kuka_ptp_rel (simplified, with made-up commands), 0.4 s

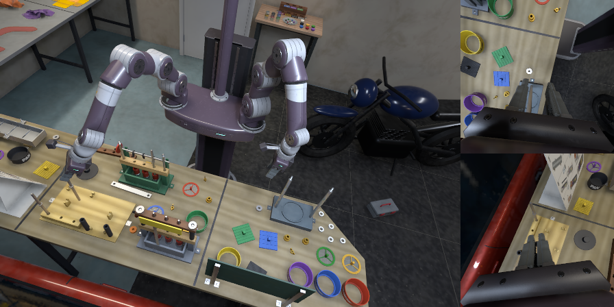R joints 13 35 13 88 -57 30 -86, 562 -400 260, 30 -50 -81, -86 -51 0, 8. L joints 37 5 15 125 11 41 45, 287 320 273, -1 -17 -99, -100 -1 1, 36. Torso joints 717. Base. Camera 976 208 1132, -64 -6 -77, -25 96 13

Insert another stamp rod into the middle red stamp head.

R: PTP_REL {A1 -5.80, A2 -18.77, A3 6.93, A4 17.72, A5 -7.38, A6 0.42, A7 13.67}
R: GRIP(0.2)
L: PTP_REL {A1 -0.03, A2 0.08, A3 0.00, A4 -0.08, A5 -0.01, A6 0.01, A7 0.04}
